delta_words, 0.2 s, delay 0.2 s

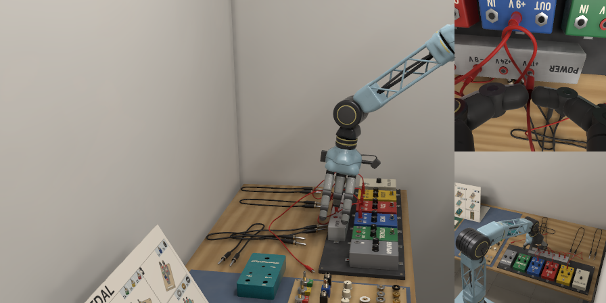R 290 618 1592, -13 99 8, -25 4 -97, 2, tips 0 -14 159, 30 95 176, 0 11 161, -30 95 176. Base. Camera 722, -1 27 96, 100 5 0

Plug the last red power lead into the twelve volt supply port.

R left 1 down 9 away 2 tipaway 1 close 2t500515490i500501500m500477485r500500500 B500500500
